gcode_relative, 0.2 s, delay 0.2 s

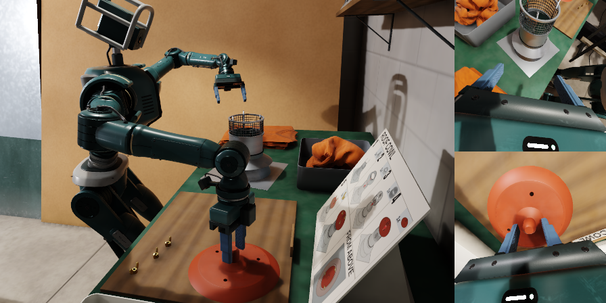R 393 -635 876, -1 -1 -100, 56 83 -2, 46. L 441 172 1056, 11 -71 -69, -99 -15 1, 104. Base. Camera 362 -1237 1311, 4 94 -33, 100 -5 -3

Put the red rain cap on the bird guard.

T1 G91 G1 X-0.7 Y0.0 Z-0.6
